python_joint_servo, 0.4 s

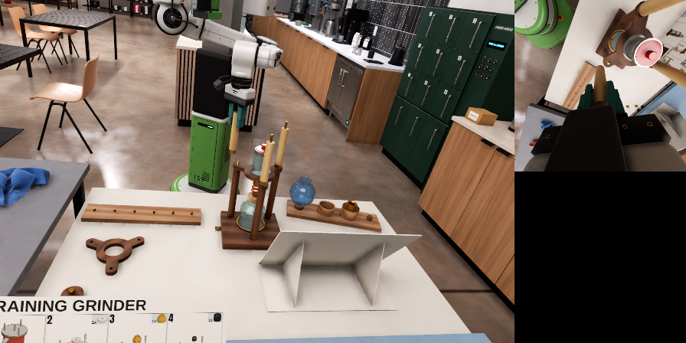R joints -133 77 90 119 -79 -96 -147, 436 345 409, 0 0 -100, 32 95 0, 25. Torso joints 604. Base. Camera 1464 766 818, -85 -26 -47, -37 92 15
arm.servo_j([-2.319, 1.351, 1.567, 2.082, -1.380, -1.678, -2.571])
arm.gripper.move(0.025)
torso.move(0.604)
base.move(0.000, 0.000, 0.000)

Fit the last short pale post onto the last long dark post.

arm.servo_j([-2.294, 1.332, 1.579, 1.987, -1.349, -1.656, -2.502])
arm.gripper.move(0.000)
